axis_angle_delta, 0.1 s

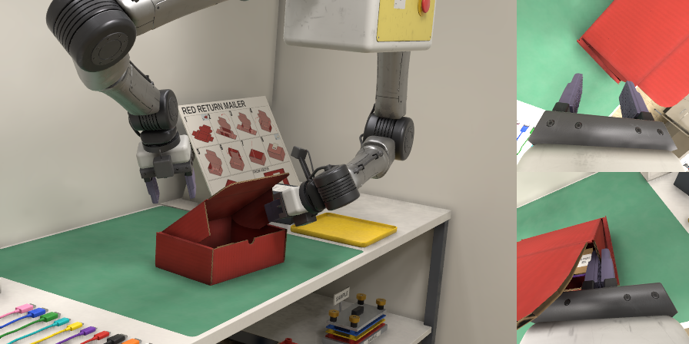R 173 -16 108, 87 -12 -47, -16 -98 -5, 2. L 257 224 176, -1 -39 -92, -85 -48 22, 60. Camera -701 1506 546, 51 -84 -20, -85 -53 7

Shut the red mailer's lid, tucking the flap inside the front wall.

right position: 0.1 0.0 0.0; rotation: 0.42 -0.65 -0.63 0.1; gripper: 0.0
left position: 1.7 -3.0 -0.5; rotation: 0.21 0.59 -0.78 15.4
